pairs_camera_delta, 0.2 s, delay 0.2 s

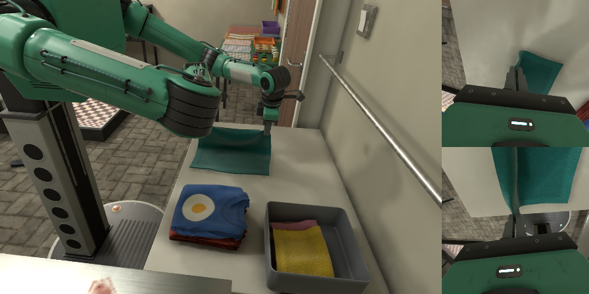R -80 -81 970, -1 71 71, -11 70 -71, 4. L 165 -58 944, 0 70 71, -10 71 -70, 4. Base. Camera 571, 3 -83 -55

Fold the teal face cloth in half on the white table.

R: position x=+2 y=-2 z=+33 rotation rx=-3.3 ry=-0.3 rz=+0.3 grip=-4 | L: position x=+4 y=-3 z=+34 rotation rx=-3.7 ry=-0.6 rz=+0.5 grip=-4 | base forward=+0 left=+0 turn_left=+0.0
